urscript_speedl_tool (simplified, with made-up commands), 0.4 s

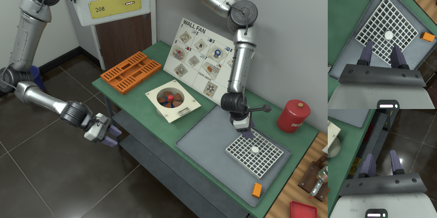R -187 790 499, 75 64 -17, -22 -1 -98, 38. L 360 836 569, 54 82 -17, -30 0 -96, 47. Base. Camera 958, 0 77 63, 100 0 0

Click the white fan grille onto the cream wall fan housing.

right: speedl(in_tool([0.001, 0.000, 0.000, 0.00, 0.00, 0.00]), a=5)
right: rq_move(151)
left: speedl(in_tool([0.000, 0.000, 0.000, 0.00, 0.00, 0.00]), a=5)
left: rq_move(128)
set_base([0.141, 0.060, 0.000])
